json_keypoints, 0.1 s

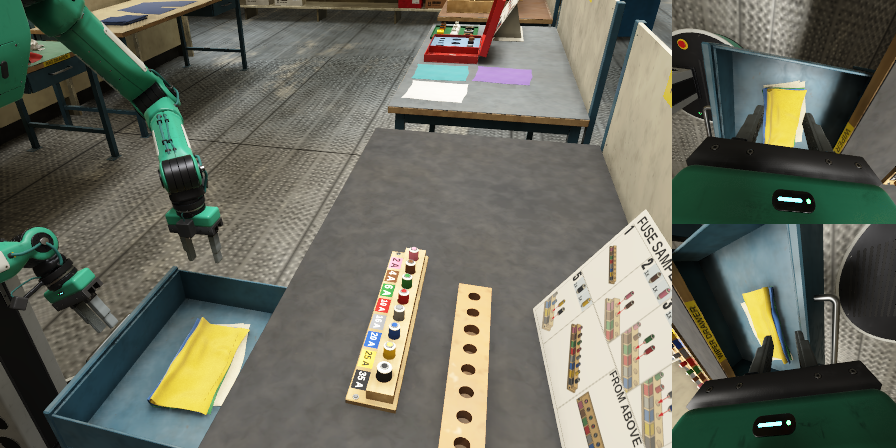R 264 -31 817, 51 -1 -86, -86 4 -51, 32. L 405 169 870, 9 -1 -100, 100 -4 9, 58. Base. Camera 940 -680 1555, -21 82 -54, 97 23 -3
{"right": {"points": [202.5, -29.2, 920.1, 286.4, -31.8, 830.3, 241.4, -29.9, 803.5]}, "left": {"points": [395.0, 170.4, 989.4, 444.1, 167.4, 873.2, 366.6, 170.7, 866.4]}, "base": [0.0, 0.0, 0.000]}

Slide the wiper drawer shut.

{"right": {"points": [169.5, -19.4, 914.6, 259.2, -22.0, 830.7, 216.1, -20.1, 800.9]}, "left": {"points": [402.0, 182.2, 1006.9, 450.4, 179.9, 890.0, 369.8, 183.4, 884.5]}, "base": [0.0, 0.1, 0.000]}
